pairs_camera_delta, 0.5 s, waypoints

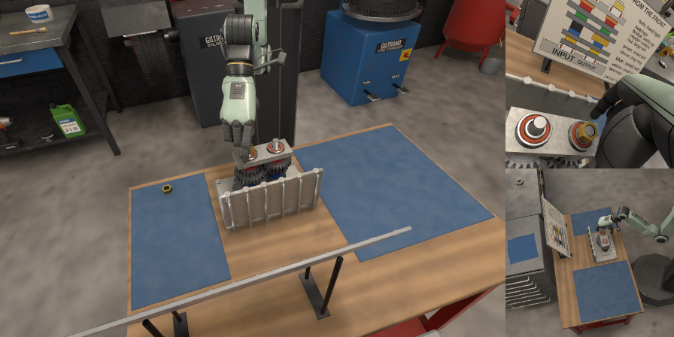R -12 -66 735, 6 70 71, -14 71 -69, 56, tips 20 4 148, 20 108 150, 8 53 89, -13 49 79. Base. Camera 666, -6 -71 -70

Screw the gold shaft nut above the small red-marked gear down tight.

position x=+3 y=-9 z=+8 grip=-1 thumb thumb_x=+0 thumb_y=+0 thumb_z=+0 index index_x=+0 index_y=+0 index_z=-1 middle middle_x=+0 middle_y=+0 middle_z=+0 ring ring_x=+0 ring_y=+0 ring_z=-1 | base forward=+0 left=+0 turn_left=+0.0
